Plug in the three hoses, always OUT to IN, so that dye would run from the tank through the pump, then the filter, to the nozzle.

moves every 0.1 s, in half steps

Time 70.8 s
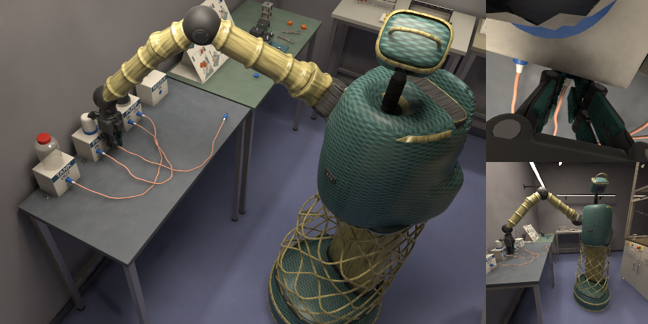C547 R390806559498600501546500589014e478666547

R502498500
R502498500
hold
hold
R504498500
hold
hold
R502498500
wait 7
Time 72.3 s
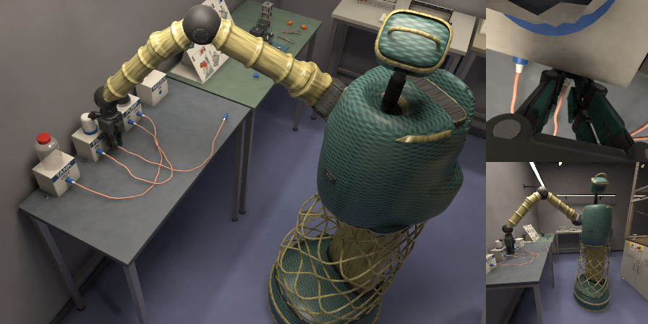C547 R390806559497600502545500589014e479666547

R502498500500500500524
hold
hold
hold
R500496498
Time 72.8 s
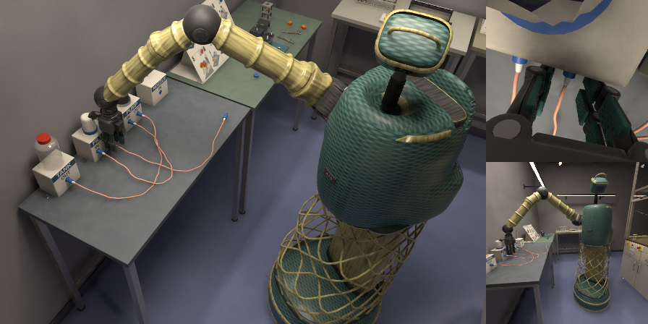C547 R390806559497600502545500589038e479666547

R502480498
R510462499500504500500
R529454510500510500500
R550456522500518500500
R571468535500528500500
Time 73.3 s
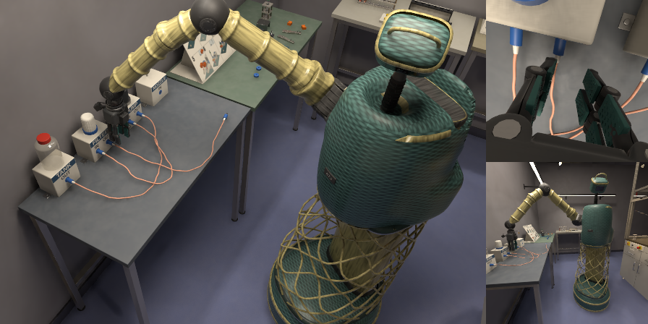C547 R396797561497600502552500585038e484657547

R585480544500532500500
R592488545500534498500
R594492547500536498500
R594496547500536498500
R596498547500536498500
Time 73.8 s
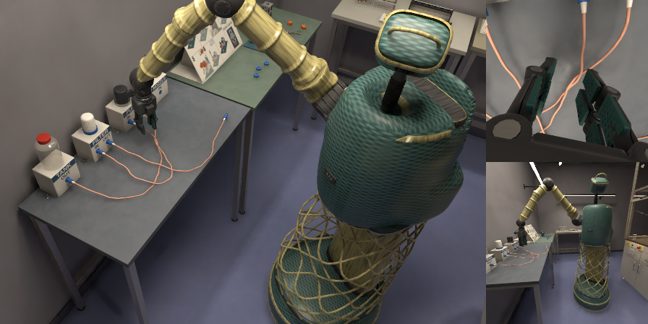C547 R423794575497600502579501561038e495643548

R594500547502536498500
R594500547502536498500
R594498547500536498500
R594498547500534498500
R594500547500534498500
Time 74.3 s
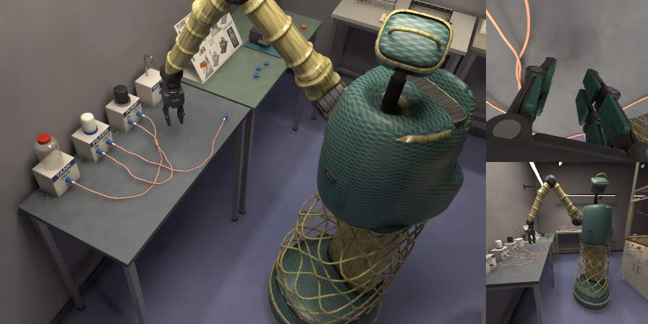C547 R449794587498600503595501531038e504635552

R594500547502536500500
R594500547502536500500
R594500547500536498500
R594502547500536498500
R592504547500534498500
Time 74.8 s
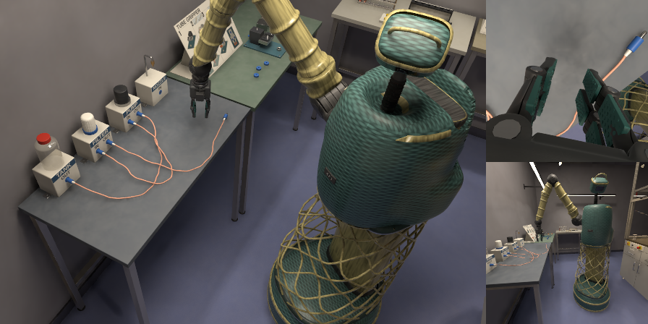C547 R475794600499600503600501497038e513629559

R592508547500534498500
R590516546502536498500
R579524540502532500500
R564530531500528500500
R539530519500518498500
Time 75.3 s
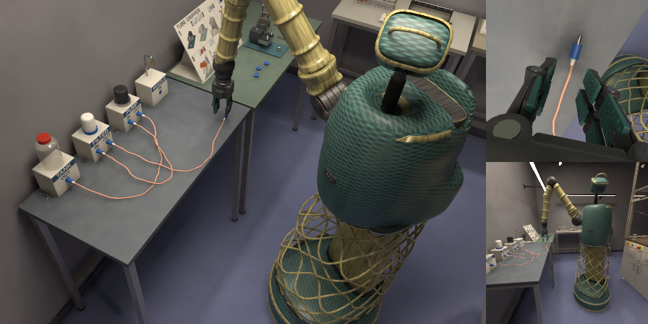C547 R497800610500600503595501468038e517628575

R519526509502510498500
R506516502
R502504500500502500500
hold
hold
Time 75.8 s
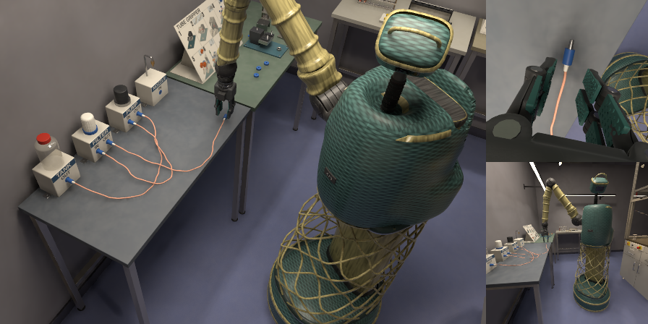C547 R498803611501600503594500465038e516630578

R498514500500494500497
R498528502500488500493
R500540506500490500500
R500544504500494500500
R500538500
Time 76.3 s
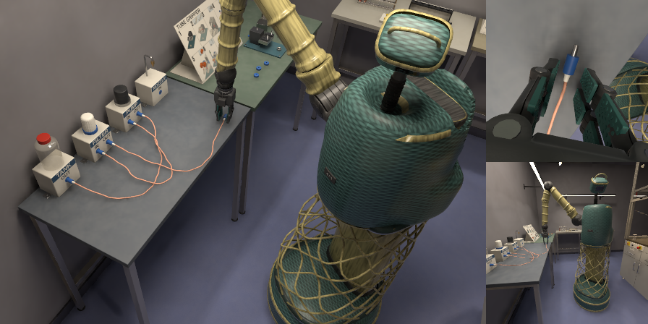C547 R498812612501600503596500472031e512636587

R500526500
R500512500
hold
hold
R502500500502500500469
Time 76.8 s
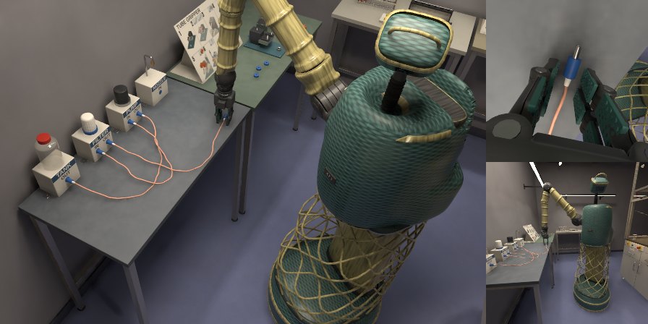C547 R498815612501600503596500472031e510639590

hold
hold
hold
hold
hold
R500482498500494500500
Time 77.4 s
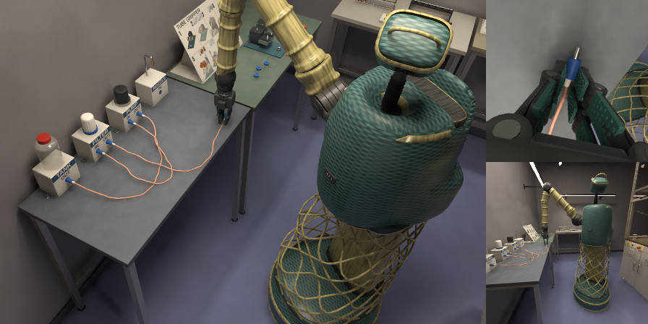C547 R498815612501600504596500472014e510639590

R498466498500488500500
R486456503500480500500
R475456510500474500500
R461462517500468500500
R453468519500466500500
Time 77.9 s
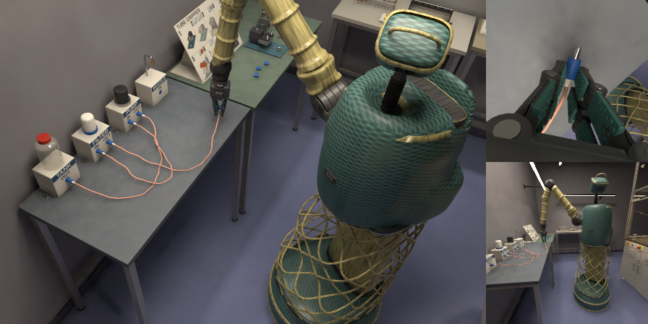C547 R491804615500600504600500496014e515632582

R451470522500466500500
R451472522500466500500
R451476522500466500500
R449480522502464500500
R448486524502464500500
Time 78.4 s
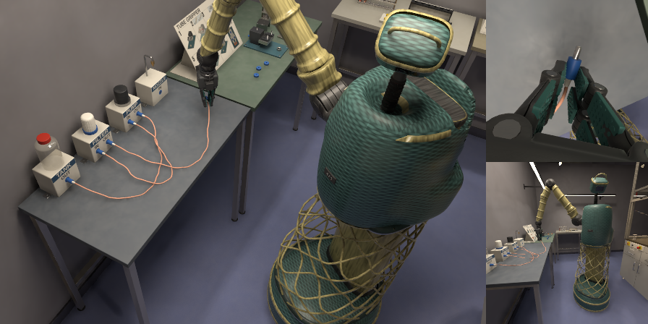C547 R479798621499600503597500526014e515631581

R446490524500466500500
R444494524500466502500
R444498524500464502500
R444502524500464502500
R446504524500466502500
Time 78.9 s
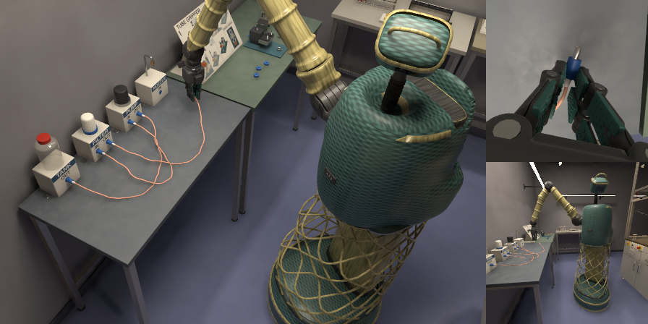C547 R462797629498600503581500559014e514635589

R446506524500466500500
R446510524502466500500
R444514524502466502500
R443516522500464502500
R449520522500468502500
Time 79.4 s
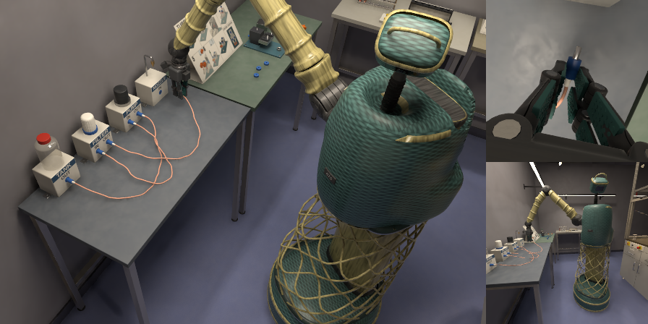C547 R447801636498600502557500582014e509644599

R457524521500474502500e487538541
R467522514500480502500e488532533
R477518510500486500500e489524521
R488508503e495512510
hold
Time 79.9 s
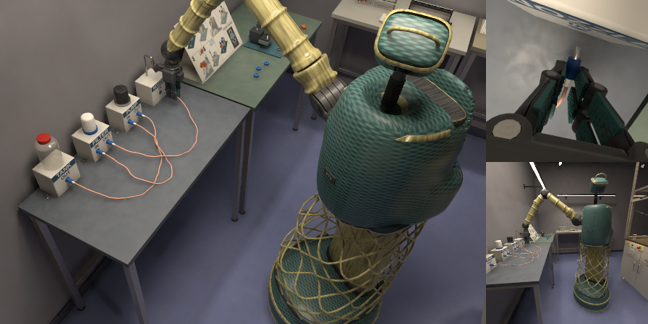C547 R440806639497600501545500589014e506651606

hold
hold
hold
hold
hold
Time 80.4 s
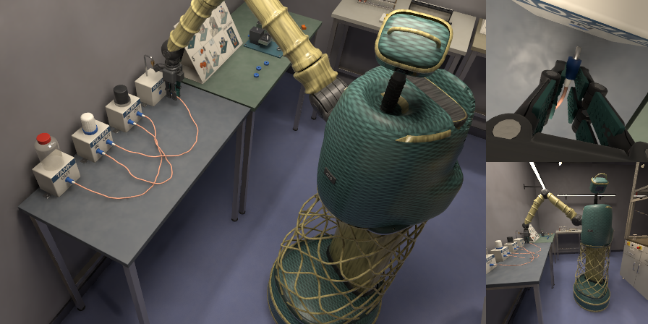C547 R440806639497600501545500589014e506651606

R500500500
R500500500
hold
hold
hold
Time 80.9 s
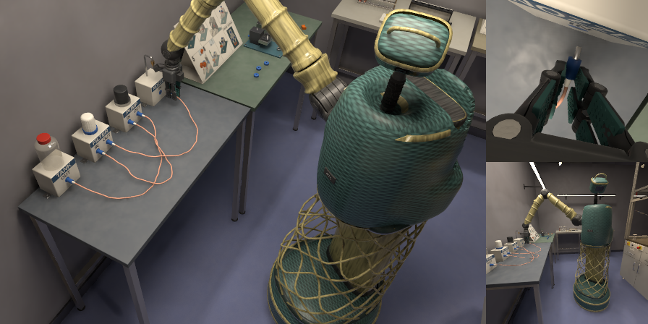C547 R440806639497600501545500589014e506651606

R500496496
R494498496
R490500499
R490500499
R490500497
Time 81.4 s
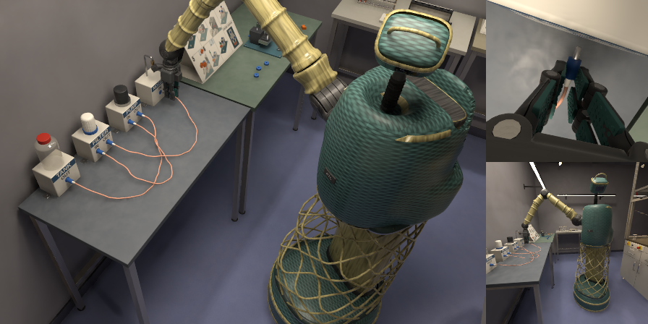C547 R438806639497600501545500589014e505652606

R492498497
R492498499
R492498503
R492498505
R494498502
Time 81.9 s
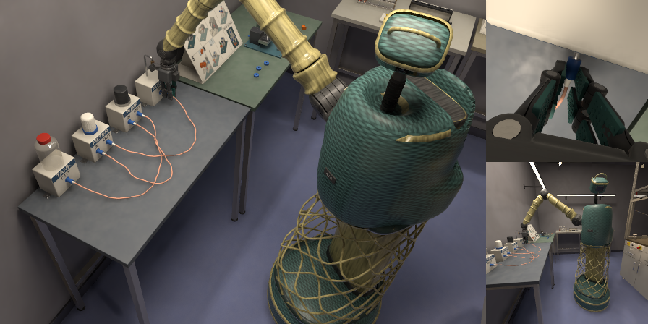C547 R435806640497600501545500589014e504653606

R494498502
R492498503
R490496505502500502500
R488496505
R486496505
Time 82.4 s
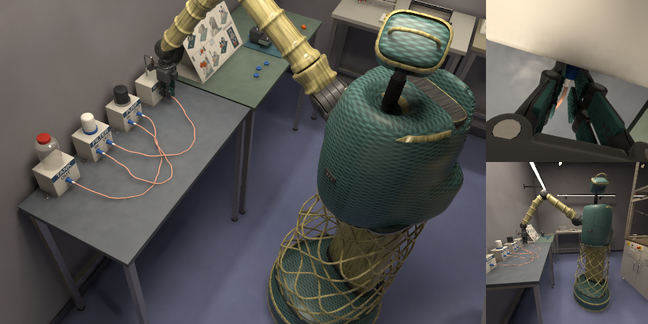C547 R433806640498600501545500589014e503655606

R488496505
R486496505
R484496507
R482496507
hold
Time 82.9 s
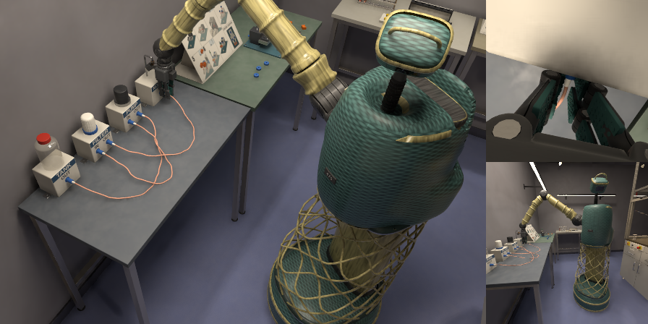C547 R432806641499600501545500589014e502656606

hold
R496496502
R500496500
R504496498
R506496496
hold
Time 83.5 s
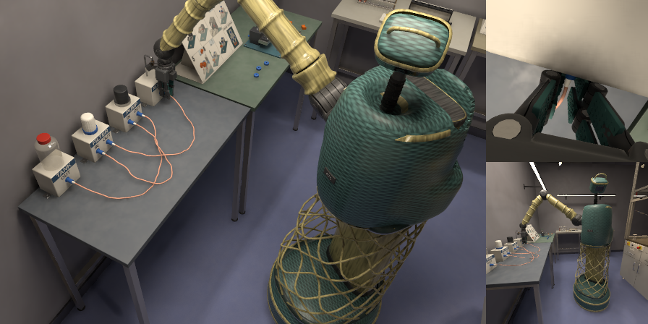C547 R432806641497600502545500589014e503655606

hold
R502496498
hold
hold
hold
R502498498
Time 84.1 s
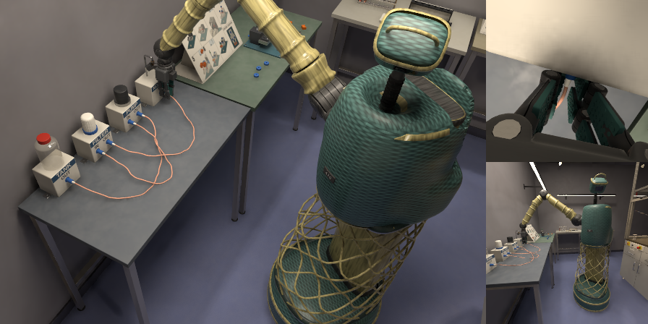C547 R432806641497600502545500589014e503654605

hold
hold
hold
R502498498500500500524
hold
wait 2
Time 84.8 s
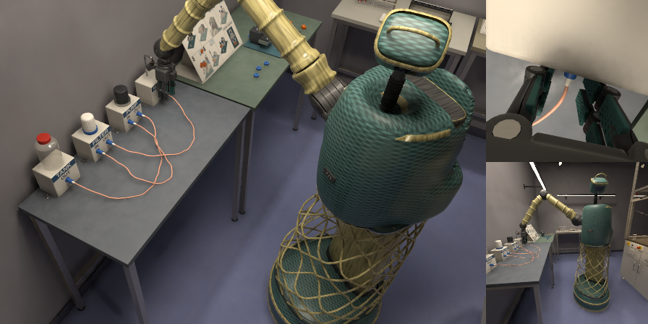C547 R432806641497600502545500589039e503655605

R502498500
R502484500
R504468500500500500504
R514452495
R523438488500500500520
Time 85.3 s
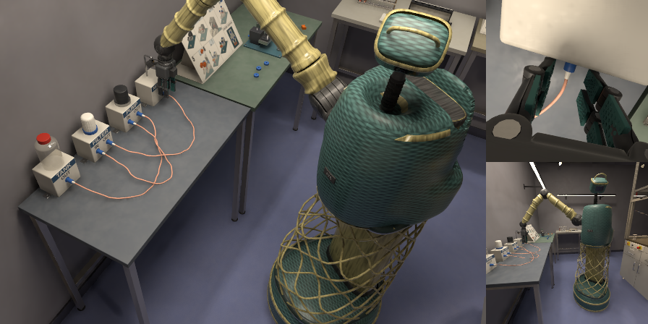C547 R433802641497600502545500589041e506651604

R540432477
R562434467500500500520
R569434463
R571434463502500500515
R564442465
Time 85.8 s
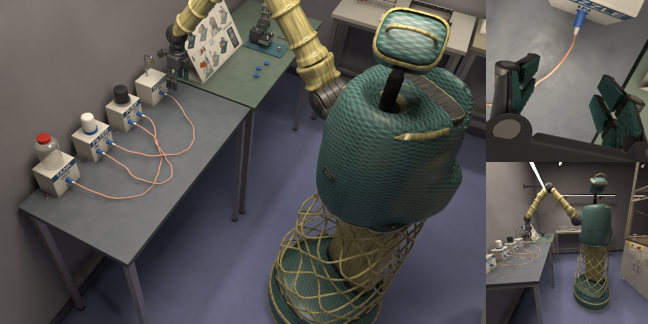C547 R448783633496600502545500589084e521632595

R554452472500500498506e536462465
R537468483e520476468
R522482492e508484473
R510496499e501492482
Re497498492
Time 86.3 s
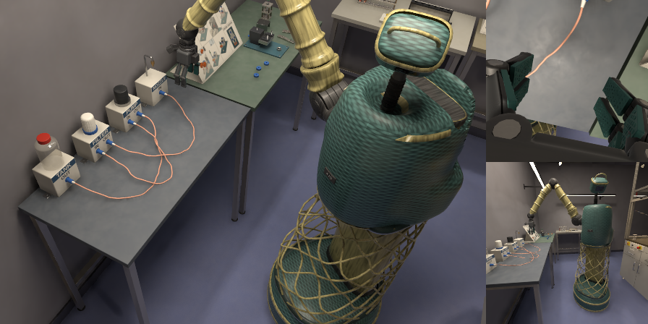C547 R457774628497600502545500589090e527625587

hold
hold
hold
hold
R498502502
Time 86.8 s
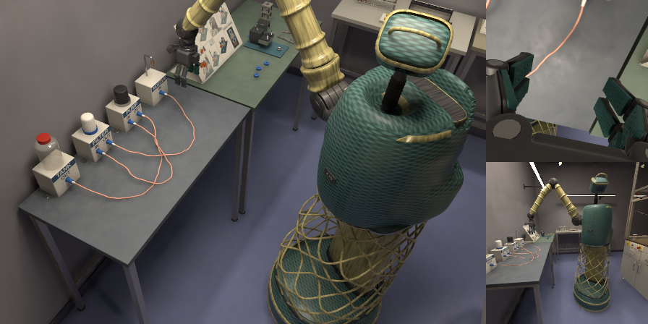C547 R458774628497600502545500589090e527625587

R498500502
hold
R502500500
hold
hold
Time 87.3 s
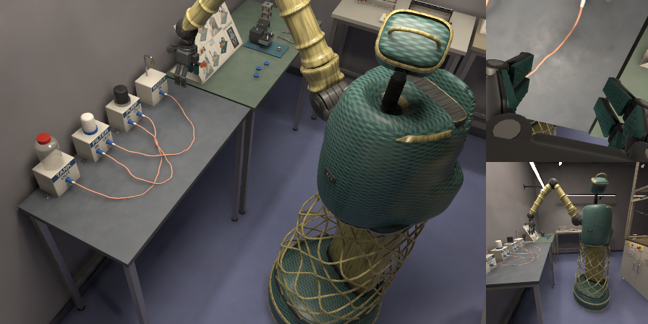C547 R457775629497600502545500589090e527625587

hold
hold
hold
hold
hold
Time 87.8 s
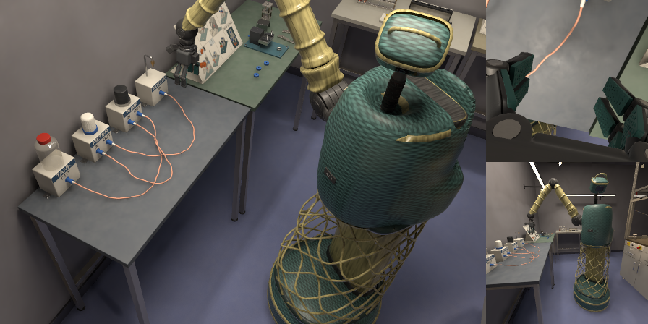C547 R457775629497600502545500589090e527625587

hold
hold
hold
hold
hold
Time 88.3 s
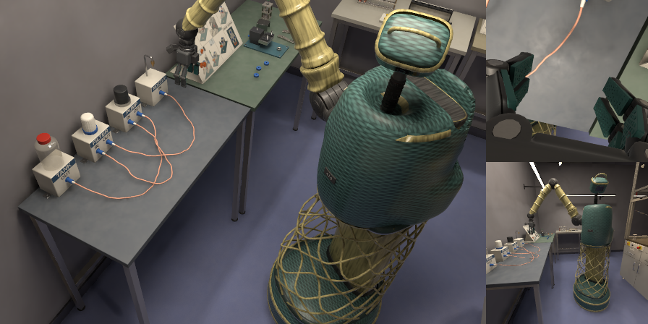C547 R457775629497600502545500589090e527625587

done
